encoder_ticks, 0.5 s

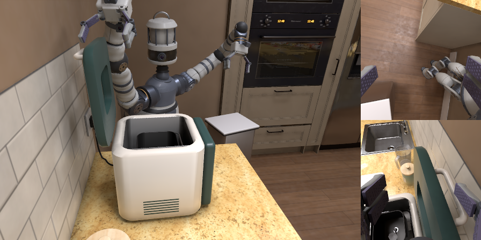R joints 169 36 88 34 -137 -109 19, 321 -567 496, 43 -70 -57, -85 -53 2, 100. L joints -19 117 -101 93 134 105 12, 315 271 254, 19 -39 -90, -56 -80 23, 120. Torso joints 426. Camera 856 -973 578, -54 73 -42, 80 60 1
3974,2456,3052,2434,484,811,2266,100,1833,3375,898,3107,3569,3243,2179,120,426

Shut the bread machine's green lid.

3961,2472,3058,2455,491,774,2277,100,1831,3375,897,3107,3568,3243,2179,120,426
